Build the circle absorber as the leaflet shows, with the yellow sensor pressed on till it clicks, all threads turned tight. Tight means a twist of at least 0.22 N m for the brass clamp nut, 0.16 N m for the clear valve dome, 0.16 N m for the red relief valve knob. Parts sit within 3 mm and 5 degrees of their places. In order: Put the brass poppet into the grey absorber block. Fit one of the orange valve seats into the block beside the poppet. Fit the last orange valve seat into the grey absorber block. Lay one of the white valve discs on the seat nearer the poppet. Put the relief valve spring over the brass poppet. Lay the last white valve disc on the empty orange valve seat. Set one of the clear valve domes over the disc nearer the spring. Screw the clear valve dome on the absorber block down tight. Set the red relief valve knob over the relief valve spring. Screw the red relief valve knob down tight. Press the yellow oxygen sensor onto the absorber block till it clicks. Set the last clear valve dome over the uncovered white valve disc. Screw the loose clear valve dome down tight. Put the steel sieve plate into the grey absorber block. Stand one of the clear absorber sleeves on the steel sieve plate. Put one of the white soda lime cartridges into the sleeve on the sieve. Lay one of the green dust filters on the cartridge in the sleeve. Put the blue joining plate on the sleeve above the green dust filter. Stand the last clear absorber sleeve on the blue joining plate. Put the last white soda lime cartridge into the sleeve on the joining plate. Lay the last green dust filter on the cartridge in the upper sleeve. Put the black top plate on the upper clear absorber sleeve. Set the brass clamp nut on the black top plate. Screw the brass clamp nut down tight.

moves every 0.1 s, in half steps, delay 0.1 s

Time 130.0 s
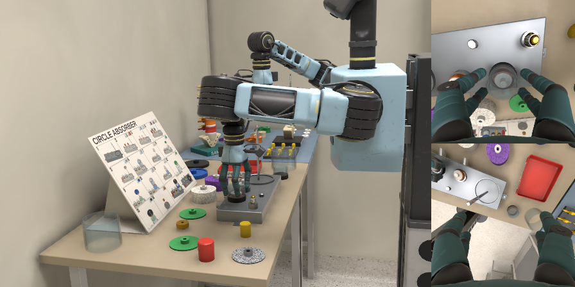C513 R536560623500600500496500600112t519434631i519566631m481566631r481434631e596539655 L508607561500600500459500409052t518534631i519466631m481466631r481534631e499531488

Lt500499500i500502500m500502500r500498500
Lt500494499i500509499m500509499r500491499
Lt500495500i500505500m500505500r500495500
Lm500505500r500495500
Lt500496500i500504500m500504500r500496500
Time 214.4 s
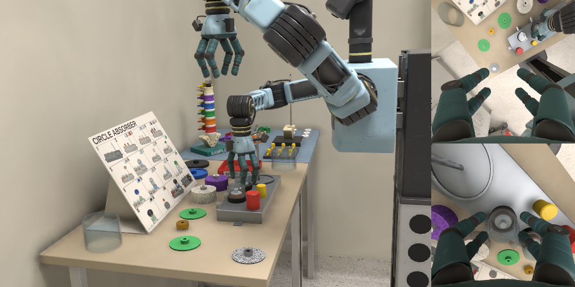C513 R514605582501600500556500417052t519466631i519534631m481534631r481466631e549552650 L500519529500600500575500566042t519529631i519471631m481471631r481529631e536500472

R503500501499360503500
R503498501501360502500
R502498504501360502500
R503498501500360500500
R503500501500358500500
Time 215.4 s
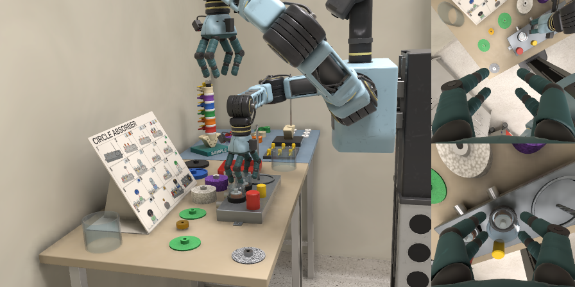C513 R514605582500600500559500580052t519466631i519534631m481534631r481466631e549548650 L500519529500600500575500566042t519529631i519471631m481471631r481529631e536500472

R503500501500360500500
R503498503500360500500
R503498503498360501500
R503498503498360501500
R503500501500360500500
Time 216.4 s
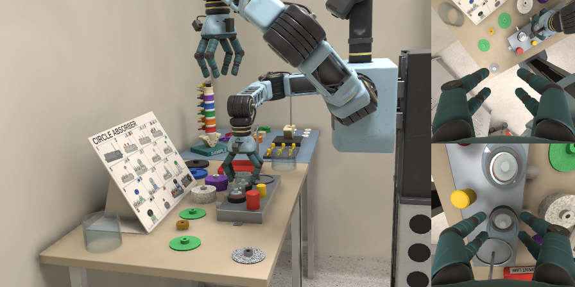C513 R514605582500600500400500509052t519466631i519534631m481534631r481466631e548544651 L500519529500600500575500566042t519529631i519471631m481471631r481529631e536500472

R503500501500358500500
R503500501500372500500
R503500501500414500500
R503498501500456500500
hold
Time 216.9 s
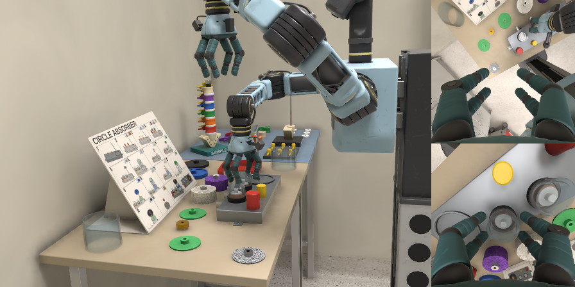C513 R514605582500600500428500430052t519466631i519534631m481534631r481466631e548544650 L500519529500600500575500566042t519529631i519471631m481471631r481529631e536500472

Rt500508500i500492501m500492501r500508501
Rt500502499i500497500m500497500r500503500
R503500501t500501499i500499500m500499500r500501500
Rt500505500i500495500m500495500r500505500
Rt500504500i500495500r500505500
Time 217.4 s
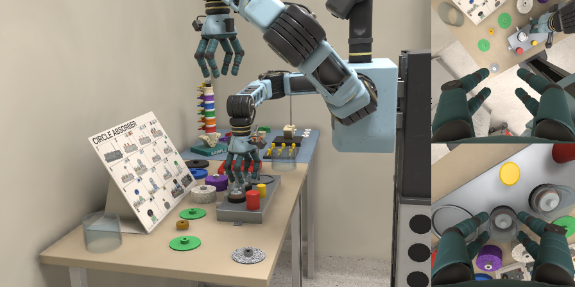C513 R514605582500600500431501428045t519469631i519531631m481530631r481470631e548544650 L500519529500600500575500566042t519529631i519471631m481471631r481529631e536500472

Ri500495500m500495500
Rt500504500i500495500m500495500r500505500
Ri500494499m500494499r500506499
Rt500508498i500487496m500486496r500514496
Rt500513496i500480493m500479493r500521493
hold
Rt500510497i500482495m500482494r500518494
Rt499506499i500488497m500487497r500513497
hold
Ri500487497
Rt500507498r500513496
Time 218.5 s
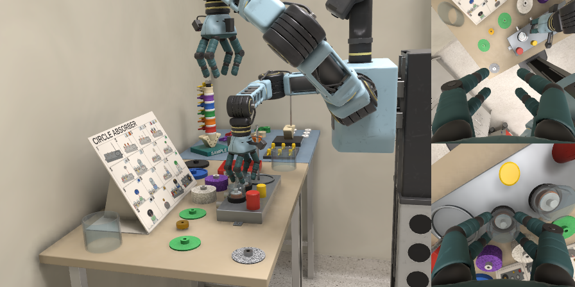C513 R514605582500600500430501428034t519475631i519525631m481525631r481475631e548544650 L500519529500600500575500566042t519529631i519471631m481471631r481529631e536500472

R503498501498512501500
R503498501498554501500
R503498501500596500500
R503498501500626500500m500486496r500514496
R503498501500638500500t500509497i500485495m500484495r500516495
R503498501500642500500t500510497i500483494m500482494r500518494
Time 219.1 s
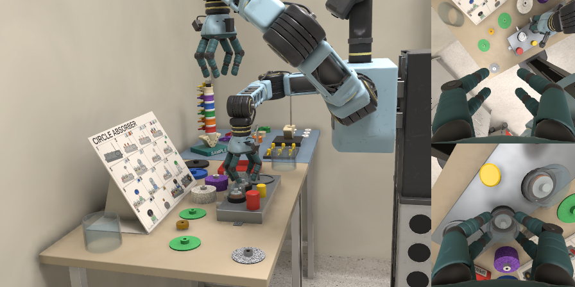C513 R514605582500600500404500473034t519475630i519525631m481525631r481475631e548544650 L500519529500600500575500566042t519529631i519471631m481471631r481529631e536500472

R503498501500642500500t500511497i500481494m500481494r500519494
R503498501500642500500
R503498501500642500500
R503498501498644501500
R503498501498644501500
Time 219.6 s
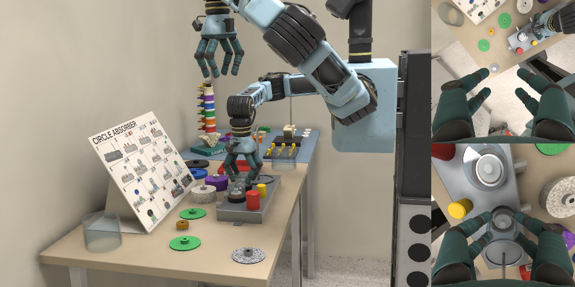C513 R514606582500600500420500560033t519476630i519525631m481525631r481475631e548545650 L500519529500600500575500566042t519529631i519471631m481471631r481529631e536500472

R503498501498642501500
R503498501499642498500
R503498501499642498500
R503498501500642500500
R503498501500642500500
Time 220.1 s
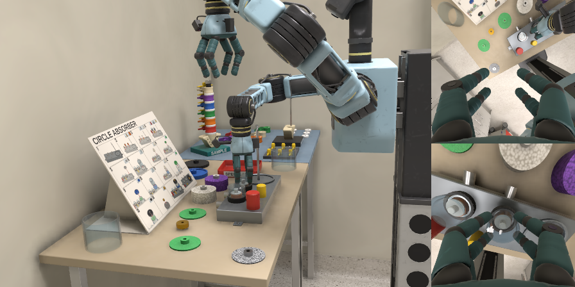C513 R514606582501600500520500598033t519476630i519525631m481525631r481475631e549547651 L500519529500600500575500566042t519529631i519471631m481471631r481529631e536500472

R503498501500642500500
R503498501500644500500
R503498501500644500500
R503498501500642500500
R503498501500642500500
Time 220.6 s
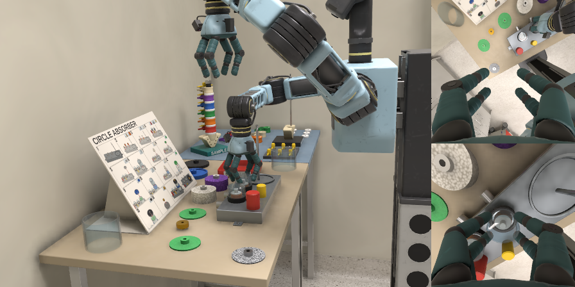C513 R514606582500600500594500534033t519476630i519525631m481525631r481475631e549549650 L500519529500600500575500566042t519529631i519471631m481471631r481529631e536500472

R503498501500642500500
R503498501498642501500
R503498501498642501500
R503498501500642500500
R503498501499644498500
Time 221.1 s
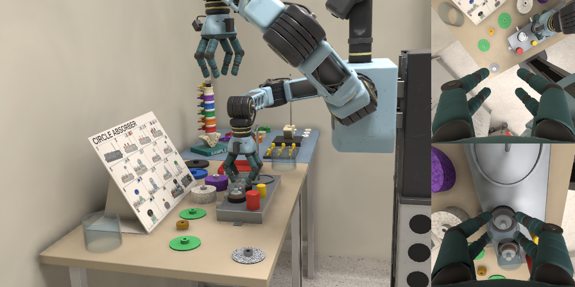C513 R514606582500600500578500438033t519476630i519525631m481525631r481475631e549552650 L500519529500600500575500566042t519529631i519471631m481471631r481529631e536500472

R503498501499644498500
R503498501500642500500
R503498501500628500500
R503498501500588500500
hold
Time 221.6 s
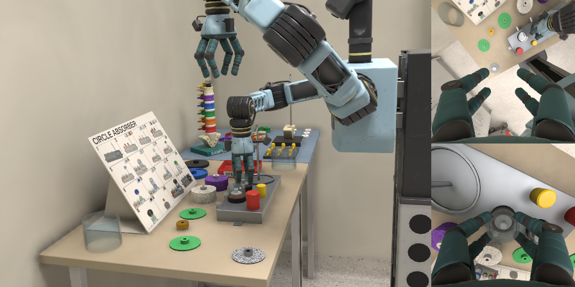C513 R514606582500600500499500400033t519476630i519525631m481525631r481475631e550554650 L500519529500600500575500566042t519529631i519471631m481471631r481529631e536500472

Rt499510497i501483494m501483494r501518494
Rt499507499i501488497m501488497r501513497
Ri501488497
Rt500506499i501489497m501489497r501512497
Rt500503499i500495499m500495499r500506499
Rt500500499i500501500m500501500r500500499
Rt500498500i500503500m500502500r500498500
Rt500496500i500504500m500504500r500496500
Rt500492500i500507500m500508500r500493500
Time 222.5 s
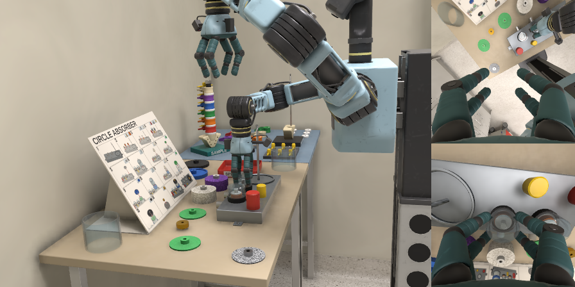C513 R514606582500600500480500402039t519473631i519528631m481527631r481472631e550555650 L500519529500600500575500566042t519529631i519471631m481471631r481529631e536500472

Rt500491500i500507500m500509500r500492500
Rt500495500i500505500m500506500r500495500
Rm500502500
R503498503500468500500
R503498503500422500500
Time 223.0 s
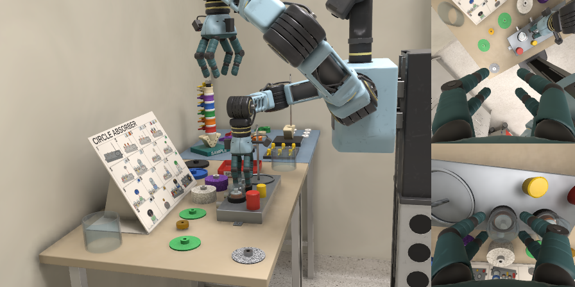C513 R514606582500600500480500402052t519465630i519534631m481534631r481466631e550555650 L500519529500600500575500566042t519529631i519471631m481471631r481529631e536500472

R503498501501384502500
R503500501499364503500
R503500501501358502500
R501500502500356500500
R501498502500354500500
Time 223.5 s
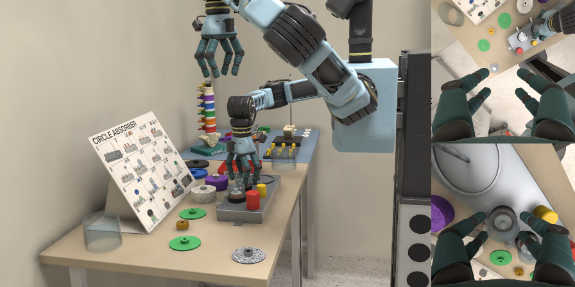C513 R514606582500600500560500420052t519466631i519534631m481534631r481466631e550553650 L500519529500600500575500566042t519529631i519471631m481471631r481529631e536500472

R503498501500354500500
R503498501501354502500
R503498501501356502500
R503500501501356502500
R503500503500356500500
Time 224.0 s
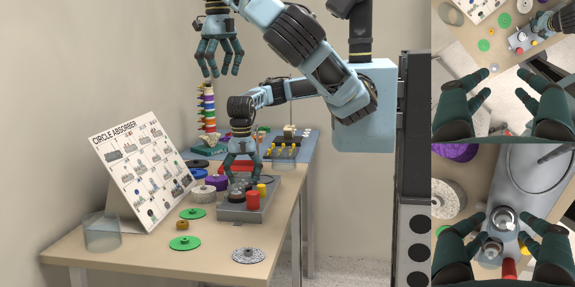C513 R514606582500600500599500512052t519466631i519534631m481534631r481466631e549550650 L500519529500600500575500566042t519529631i519471631m481471631r481529631e536500472

R503500503500354500500
R503498503500354500500
R503498501500356500500
R503498501499356503500
R503498501499356503500
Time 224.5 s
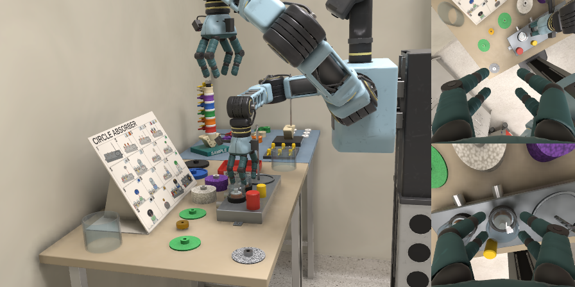C513 R515606582501600500540499592052t519466631i519534631m481534631r481466631e549548650 L500519529500600500575500566042t519529631i519471631m481471631r481529631e536500472

R503498501499354503500
R501500502500354500500
R501500502500356500500
R503500501500356500500
R503498501501356502500
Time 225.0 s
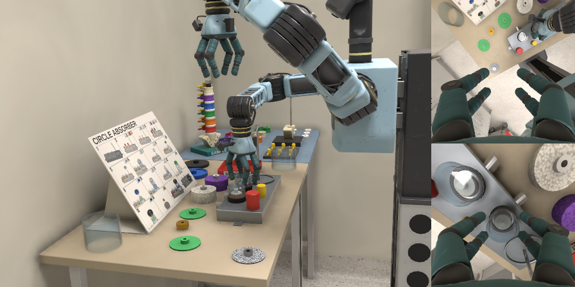C513 R514606582500600500441500581052t519466631i519534631m481534631r481466631e549546651 L500519529500600500575500566042t519529631i519471631m481471631r481529631e536500472

R503498501501354502500
R503498501501354502500
R503500501500354500500
R503500501500356500500
R503500501500356500500
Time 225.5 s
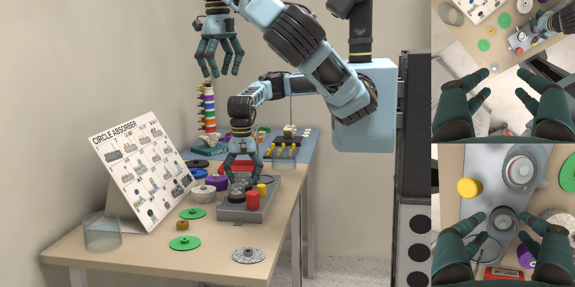C513 R514606582500600500402500480052t519466631i519534631m481534631r481466631e548544651 L500519529500600500575500566042t519529631i519471631m481471631r481529631e536500472

R503498501500358500500
R503498501500388500500
R503498501500432500500
hold
Rt500502500i500498500m500498500r500502500
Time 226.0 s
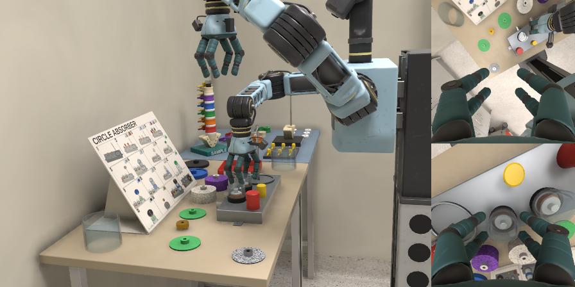C513 R514606582500600500438500422052t519466631i519534631m481534631r481466631e548544650 L500519529500600500575500566042t519529631i519471631m481471631r481529631e536500472

Rt500509500i500492500m500492500r500508500
Rt500504500i500493499m500493499r500507499
Rt500505500i500495500m500495500r500505500
Rt500504500i500496500m500495500r500505500
Ri500496501
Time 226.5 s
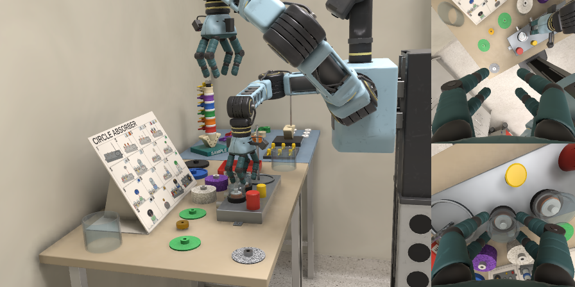C513 R514606582500600500439500421040t519471631i519528630m481528631r481472631e548544650 L500519529500600500575500566042t519529631i519471631m481471631r481529631e536500472

Rt500504500m500495500r500504500
Ri500496499m500495499r500505499
Rt500507499i500488497m500487497r500512497
Rt500508498i500486496m500485496r500514496
Ri500487496m500486496
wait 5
R503500503500502500500
R503500503500534500500
R503500503500578500500
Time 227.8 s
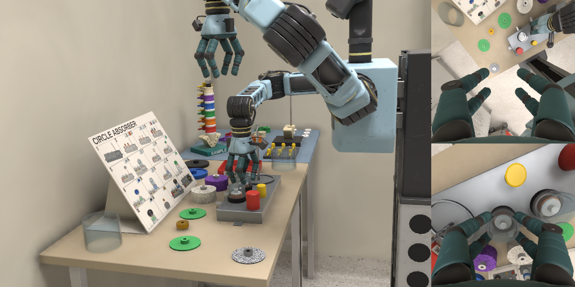C513 R514606582500600500436500423033t519476631i519525631m481525631r481475631e548544650 L500519529500600500575500566042t519529631i519471631m481471631r481529631e536500472

R503500501500618500500r500514496
R503500501500636500500t499508498i500485496m500484496r500516496
R503500501500642500500t499510497i500483495m500482494r500518495
R503500503500644500500i500482494m500481494r500519494
R503500503500646500500
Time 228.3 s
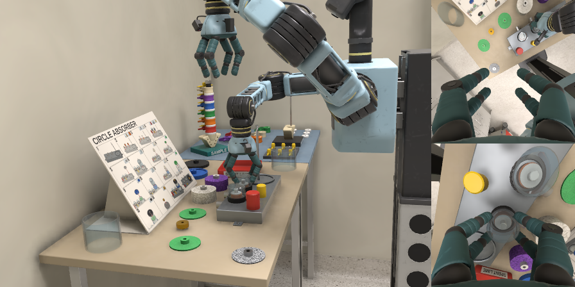C513 R514606582500600500400500494033t519476630i519525631m481525631r481475631e548544650 L500519529500600500575500566042t519529631i519471631m481471631r481529631e536500472

R503500503500646500500t500510497
R503500503500646500500
R503500503498644501500
R503500503498644501500
R503498503500646500500
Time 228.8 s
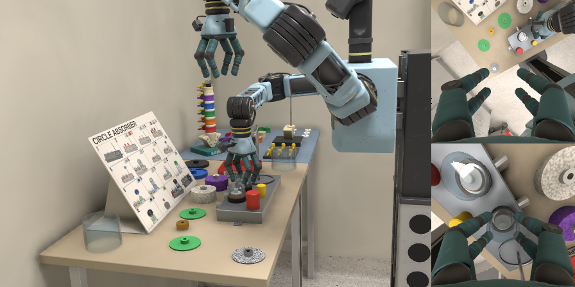C513 R514606582500600500444500583032t519476630i519525631m481525631r481475631e549546650 L500519529500600500575500566042t519529631i519471631m481471631r481529631e536500472

R503500501499646498500
R503500501500646500500
R503500501500644500500
R503498501500644500500
R503498501500644500500
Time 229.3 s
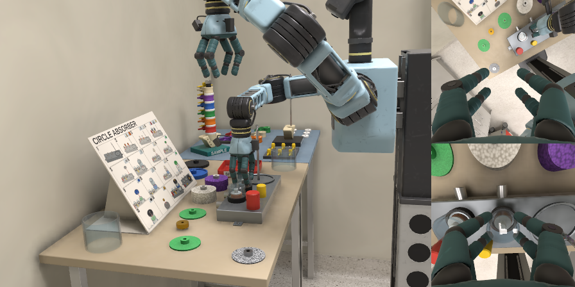C513 R514606582500600500544500590032t519476630i519524630m481525631r481475631e549548650 L500519529500600500575500566042t519529631i519471631m481471631r481529631e536500472

R503500501500646500500
R503500501498646501500
R503500501498646501500
R503498501500646500500
R503498501499644498500
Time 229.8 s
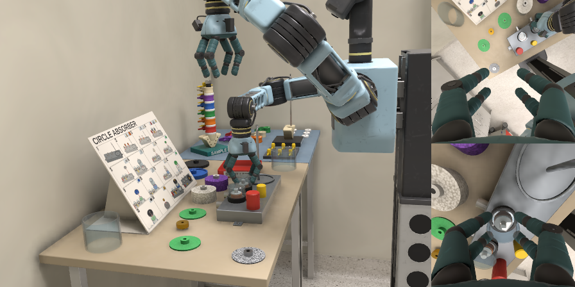C513 R514607582500600500600500508032t519476630i519524630m481525631r481475631e549550651 L500519529500600500575500566042t519529631i519471631m481471631r481529631e536500472

R503500501499644498500
R503500501500644500500
R503498501500646500500
R503498501500646500500
R503498501500646500500
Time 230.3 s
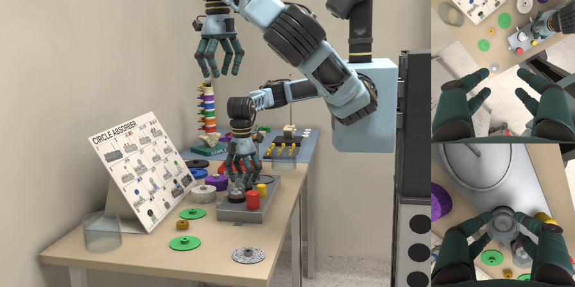C513 R514607582500600500548500412032t519476630i519524630m481525631r481475631e550553650 L500519529500600500575500566042t519529631i519471631m481471631r481529631e536500472

R503500501500644500500
R503498501500612500500
R503498501498566501500
R503498501498528501500
Rt499507498i500486496m500485496r500514496
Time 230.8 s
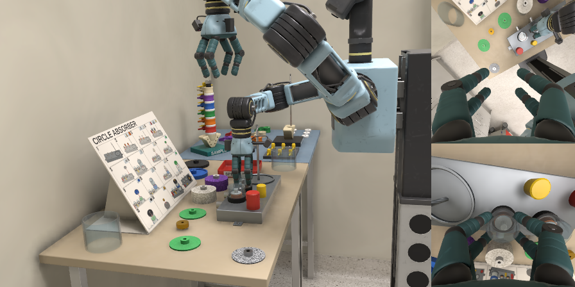C513 R514607582500600500481500402032t519476630i519524630m481525631r481475631e550555650 L500519529500600500575500566042t519529631i519471631m481471631r481529631e536500472

Rt499506499i500488497m500487497r500512497
hold
Rt500504499i500492498m500491498r500508498
Rt500501500i500498500m500498500r500502500
Rt500499500i500501500m500501500r500499500
Rt500497500i500504500m500504500r500497500
Rt500494500i500507500m500507500r500494500
Rt500492500i500509500m500508500r500492500
Ri500506500r500494500
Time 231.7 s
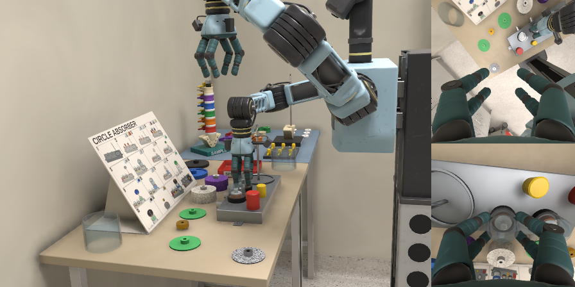C513 R514607582500600500479500402042t519471631i519529631m481530631r481470631e550555650 L500519529500600500575500566042t519529631i519471631m481471631r481529631e536500472

Rm500503500
Rt500499500r500499500
hold
R501500502500486500500
R501500502500444500500
R503500501500400500500
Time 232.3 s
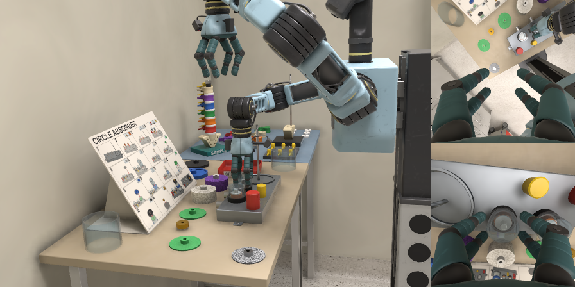C513 R514607582500600500483500401052t519466631i519534631m481534631r481466631e550555650 L500519529500600500575500566042t519529631i519471631m481471631r481529631e536500472

R503498501501372502500
R503498501501360502500
R503498501501356502500
R503500501500354500500
R503498503500354500500
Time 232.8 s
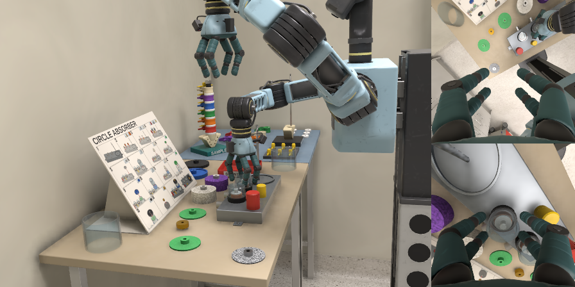C513 R514607582500600500560500420052t519466631i519534631m481534631r481466631e550553650 L500519529500600500575500566042t519529631i519471631m481471631r481529631e536500472

R503498501500356500500
R503498501501356502500
R503500501501356502500
R503500501501356502500
R503498501501354502500
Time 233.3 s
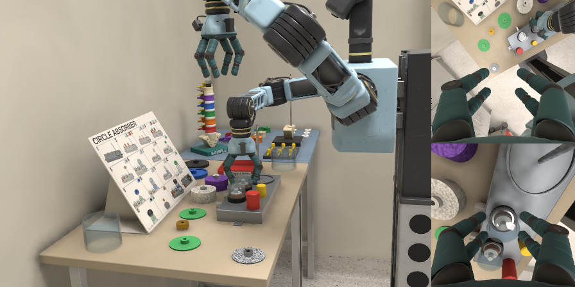C513 R514607582500600500599500511052t519466631i519534631m481534631r481466631e549550650 L500519529500600500575500566042t519529631i519471631m481471631r481529631e536500472

R503498501501354502500
R503498501500354500500
R503500503500356500500
R503500503500356500500
R503498503498356501500
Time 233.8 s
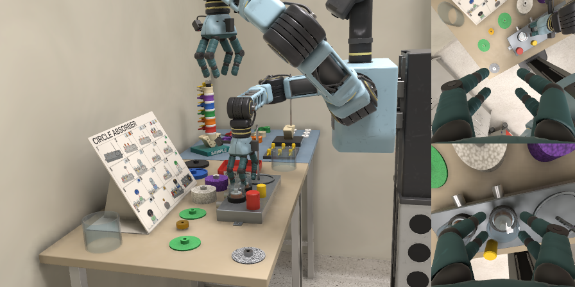C513 R514607582500600500530500595052t519466631i519534631m481534631r481466631e549547650 L500519529500600500575500566042t519529631i519471631m481471631r481529631e536500472

R503498501498356501500
R501498502498354501500
R501500502501354502500
R503500501501354502500
R503498501501356502500
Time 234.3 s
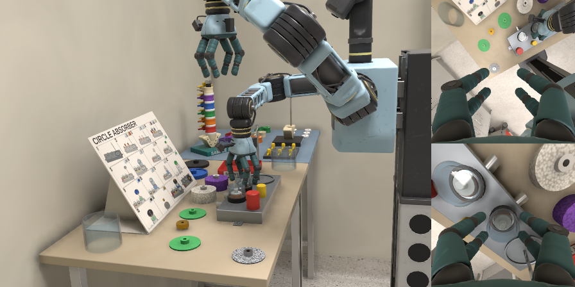C513 R514607582500600500441500581052t519466631i519534631m481534631r481466631e549546651 L500519529500600500575500566042t519529631i519471631m481471631r481529631e536500472

R503498501500356500500
R503498501500356500500
R503500501500356500500
R503500501500354500500
R503500501500354500500
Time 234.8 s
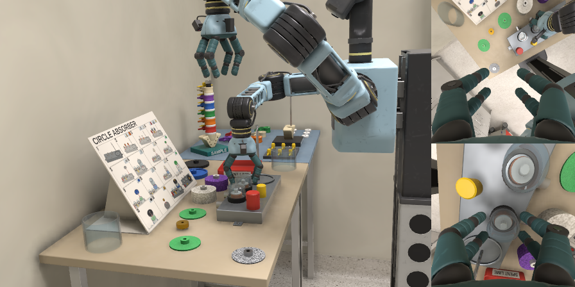C513 R514607582500600500402500480052t519466631i519534631m481534631r481466631e548544650 L500519529500600500575500566042t519529631i519471631m481471631r481529631e536500472

R503498501500368500500
R503498501500410500500
hold
hold
Rt500508500i500492500m500491500r500508500
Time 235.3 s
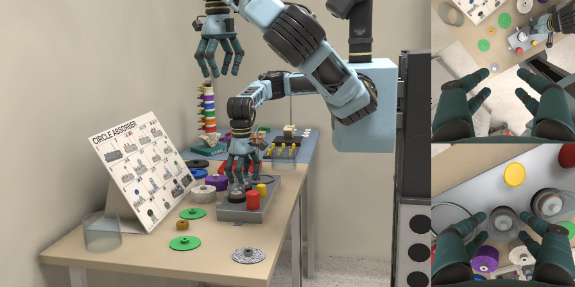C513 R514607582501600500438500422052t519466631i519534631m481534631r481466631e548544650 L500519529500600500575500566042t519529631i519471631m481471631r481529631e536500472

Rt500502500i500497500m500496499r500503500
Ri500499500m500498500r500501500
Rt500505500i500495500m500494500r500505500
Rt500505500i500495500m500495500
hold
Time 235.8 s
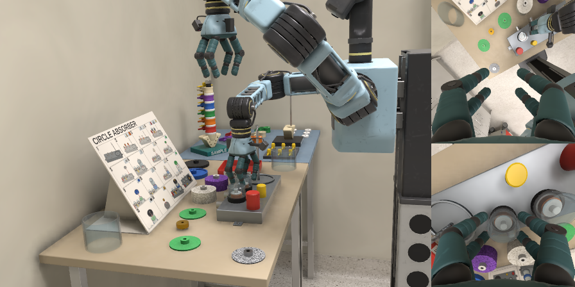C513 R514607582501600500439501421042t519471631i519529631m481528631r481471631e548544650 L500519529500600500575500566042t519529631i519471631m481471631r481529631e536500472

Rt500504500i500495500m500500499r500505500
Rt500504499i500493498m500492498r500507498
Rt500509498i500486496m500484496r500515496
Rt500508498
Rm500485496r500513496
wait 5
R503498501498512501500
R503498501498552501500
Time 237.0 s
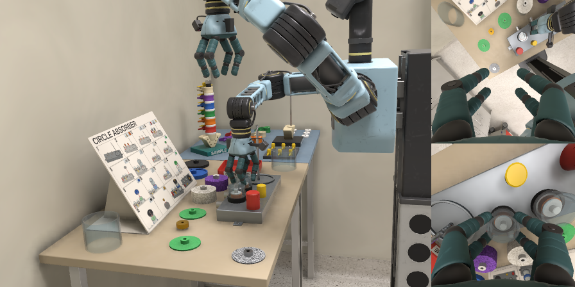C513 R514607582501600500438501421033t519475631i519525631m481525631r481475631e548544650 L500519529500600500575500566042t519529631i519471631m481471631r481529631e536500472

R503498501500594500500
R503500501500622500500r500513496
R503500501500632500500t500509498i500485496m500483495r500515496
R503498503500636500500t500510497i500483495m500481494r500518495
R503498503500636500500t500511497i500482495m500480494r500519494
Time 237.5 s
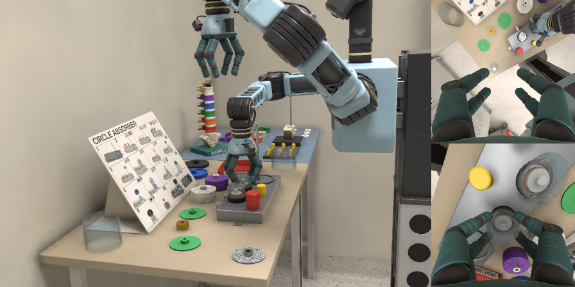C513 R514607582500600500401500489033t519476631i519525631m481525631r481475631e548545650 L500519529500600500575500566042t519529631i519471631m481471631r481529631e536500472

R503500503500638500500
R503500501500636500500i500482494
R503498503500636500500
R503498503500636500500
R503498503500638500500
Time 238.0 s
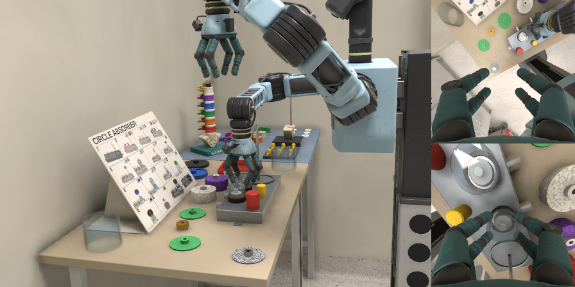C513 R514607582500600500436500577032t519476630i519524631m481525631r481475631e549546650 L500519529500600500575500566042t519529631i519471631m481471631r481529631e536500472

R503498501500624500500
R503498501498586501500
hold
hold
hold
